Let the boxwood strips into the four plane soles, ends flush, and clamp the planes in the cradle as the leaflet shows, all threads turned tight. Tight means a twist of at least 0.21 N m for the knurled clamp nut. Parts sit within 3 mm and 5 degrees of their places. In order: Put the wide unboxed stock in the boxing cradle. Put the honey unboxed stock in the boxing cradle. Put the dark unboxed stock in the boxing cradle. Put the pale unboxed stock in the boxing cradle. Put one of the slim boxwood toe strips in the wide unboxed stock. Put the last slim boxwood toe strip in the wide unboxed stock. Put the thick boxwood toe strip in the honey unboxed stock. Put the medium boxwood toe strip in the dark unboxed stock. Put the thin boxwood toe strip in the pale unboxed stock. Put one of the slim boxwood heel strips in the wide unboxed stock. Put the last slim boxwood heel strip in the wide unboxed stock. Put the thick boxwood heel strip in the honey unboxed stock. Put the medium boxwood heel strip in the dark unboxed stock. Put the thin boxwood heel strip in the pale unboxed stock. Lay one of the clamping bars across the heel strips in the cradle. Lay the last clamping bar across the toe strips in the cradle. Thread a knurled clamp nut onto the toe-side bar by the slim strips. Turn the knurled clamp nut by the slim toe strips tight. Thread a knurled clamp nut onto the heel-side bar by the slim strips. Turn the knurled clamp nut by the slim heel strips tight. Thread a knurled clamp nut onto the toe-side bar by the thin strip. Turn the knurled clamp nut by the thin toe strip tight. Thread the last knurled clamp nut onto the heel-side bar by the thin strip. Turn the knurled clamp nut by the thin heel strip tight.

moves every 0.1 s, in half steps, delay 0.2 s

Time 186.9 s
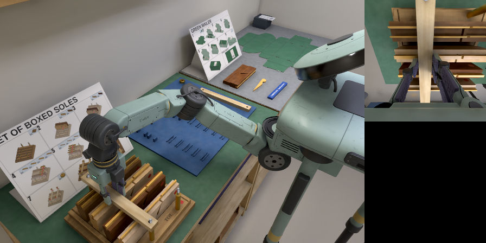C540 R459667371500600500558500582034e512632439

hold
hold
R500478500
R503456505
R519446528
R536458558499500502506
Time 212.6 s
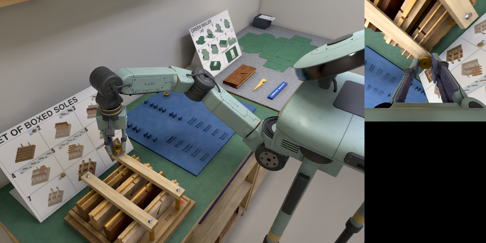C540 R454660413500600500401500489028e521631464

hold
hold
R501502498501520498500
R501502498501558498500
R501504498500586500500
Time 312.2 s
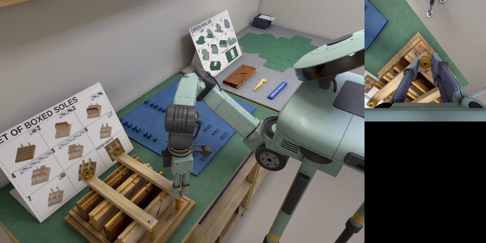C540 R506661376500600500520500402028e522628461

R500500500500580500500e500500500
R500500500500604500500e498502499
R500500500500612500500e499502502
R500500500500614500500e502498501
R500500500499616502500e500502500
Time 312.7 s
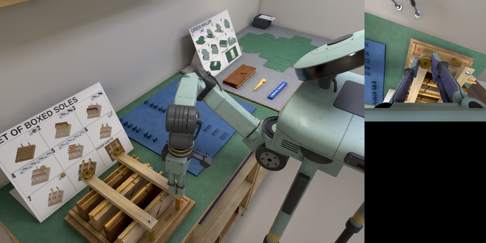C540 R506661376500600500460500408028e521628461

R500500500499616502500e498506501
R500500500499612502500e499502502
R500500500500614500500e501498502
R500500500500614500500e499500502
R500500500499614502500e498504501
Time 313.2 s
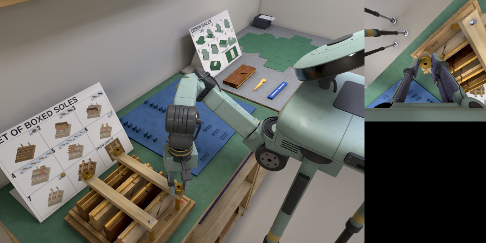C540 R506661376500600500401500488028e521628460

R500500500499612502500e500502500
R500500500500614500500e504496501
R500500500500614500500e504494501
R500500500500616500500e504494501
R500500500500614500500e502496501
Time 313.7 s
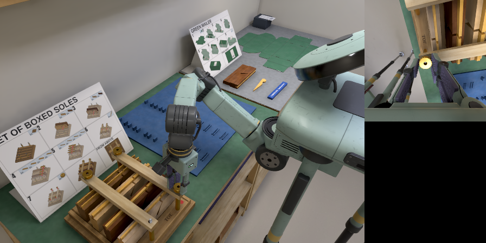C540 R506661376500600500439500579028e521628461

R500500500500614500500e498502499
R500500500500614500500e496506499
R500500500500616500500e500502500
R500500500499612502500e504496501
R500500500499614502500e511486505
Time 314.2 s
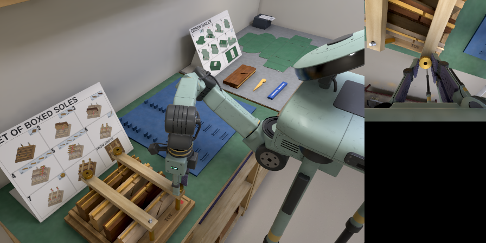C540 R506661376500600500538500592028e522628461

R500500500500616500500e512484503
R500500500498592499500
R500500500500550500500
hold
hold
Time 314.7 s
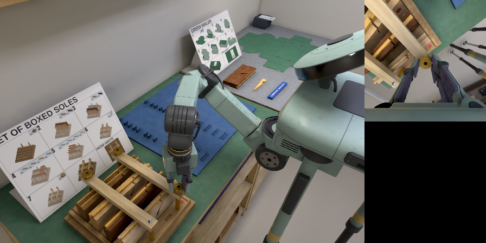C540 R506661376500600500598500520028e524624461

R500500500499500502510
R500500500499500502508
hold
hold
R500500500501494498500e492510500
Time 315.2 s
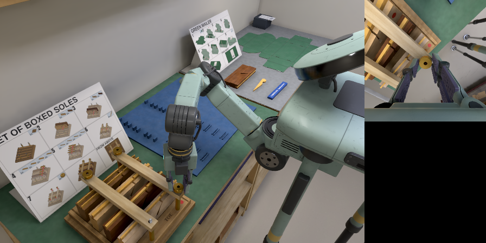C540 R506661376499600500599501513034e525623461

R500500500501458498500e478528496
R500500500500414500500
R501500498500390500500
R501500498500386500500e459556484
R501502498500386500500e469544485
